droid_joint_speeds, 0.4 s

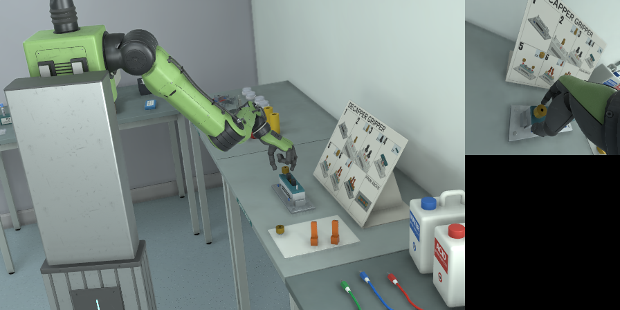R joints 7 37 75 -90 99, 394 -536 89, 1 1 -100, -27 -96 -1, 28, tips 15 17 125, 15 76 126, 7 44 74, -10 41 65. Torso joints 908. Base. Camera -1557 -479 979, 92 5 -39, 1 -99 -10

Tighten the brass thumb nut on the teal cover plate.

[-0.10, -0.08, 0.27, -0.21, 0.05, 0.71, 0.000, 0.000, 0.000, 0.000, 0.000, 0.000, 0.000, 0.000, 0.000, 0.000, -0.001, 0.003, 0.000, 0.000, 0.000, 0.000]
